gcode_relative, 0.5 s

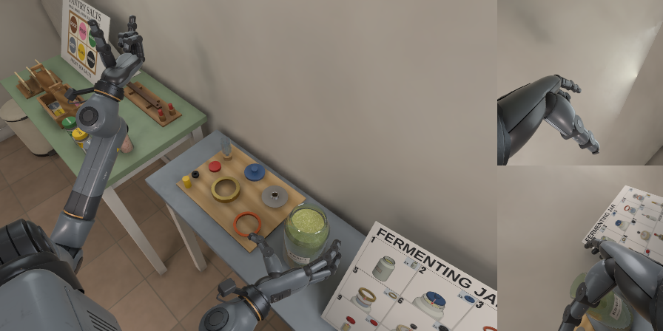R 476 37 1029, 74 66 -8, 66 -75 0, 96, tips 17 -37 107, 32 130 107, 6 131 107, -21 131 104. L 434 581 1299, 30 21 93, -88 -33 36, 71, tips 17 13 122, 29 -105 124, 6 -44 75, -13 -40 67. Base. Camera 244 -160 1630, 36 52 -77, 78 -62 -6

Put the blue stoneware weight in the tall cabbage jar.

T2 G91 G1 X6.2 Y23.6 Z-76.1 A-67.0 B-44.6 C19.6 S70.8
